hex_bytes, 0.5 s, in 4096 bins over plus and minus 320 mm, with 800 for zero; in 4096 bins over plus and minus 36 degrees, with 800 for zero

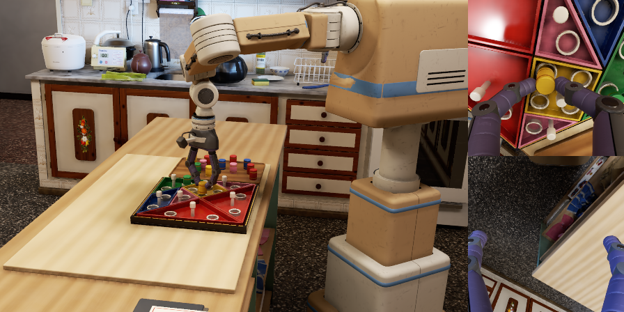R 363 258 1865, 0 100 0, -89 0 -46, 126, tips 0 -74 146, 0 74 147. L -68 522 1374, 0 100 0, -77 0 63, 17, tips 0 16 145, 0 -17 146. Base. Camera 1430, 1 31 95, 100 -3 0

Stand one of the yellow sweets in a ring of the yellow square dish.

8037FF7FF8008008000008008008008008008007FD80482F800800800FAD800800800800800800800800800
